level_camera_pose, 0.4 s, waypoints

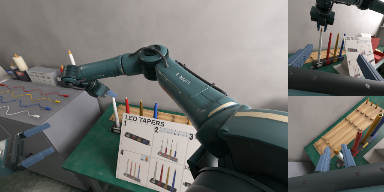R -160 330 502, 47 72 51, 71 4 -70, 28. L -336 352 259, 80 -7 59, 60 5 -80, 110. Base. Head -39 34. Camera 612, 0 56 83, 100 0 0
R460583376547572551571504430028 L416588315580493559560505420110 B500500500 E500500

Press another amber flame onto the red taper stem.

R458579374547572551571504430028
